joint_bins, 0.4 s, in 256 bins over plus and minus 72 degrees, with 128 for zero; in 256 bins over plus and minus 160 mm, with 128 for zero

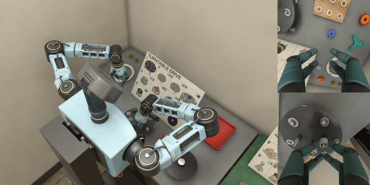R joints 97 19 -113 120 -87 50 66, 278 50 99, -17 30 -94, -86 -50 0, 15, tips 19 -16 130, 19 15 131, -19 6 127, -19 -6 127. L joints 105 76 -112 123 89 -82 -29, 393 301 151, 0 0 -100, -26 97 0, 31, tips 18 23 131, 19 -24 131, -19 -23 131, -19 23 131. Torso joints 673. Base. Camera -205 -506 1310, 42 45 -79, 70 -71 -4

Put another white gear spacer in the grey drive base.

125 127 125 126 124 126 128 1 128 128 128 128 128 128 128 128 128 128 128 128 128 128 128 128 128 128 128 69 128 128 128 128 128 128 128 128 128 128 128 128 128 128 128 128
